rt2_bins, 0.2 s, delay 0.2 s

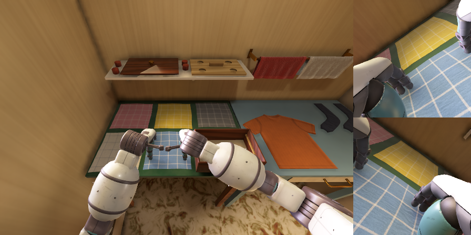R 594 -43 30, 2 0 -100, 100 1 2, 102, tips 21 -3 153, 30 119 155, 6 119 155. L 598 137 29, 2 0 -100, -100 0 -2, 102, tips 22 3 153, 30 -119 155, 6 -119 155. Base. Head 0 46. Camera 187 0 683, 70 0 -72, 0 -100 0

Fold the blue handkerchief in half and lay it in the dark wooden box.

0 131 128 124 128 129 129 37 128 128 128 128 128 128 128 128 128 130 128 124 128 129 128 35 128 128 128 128 128 128 128 128 128 128 128 128 128 128
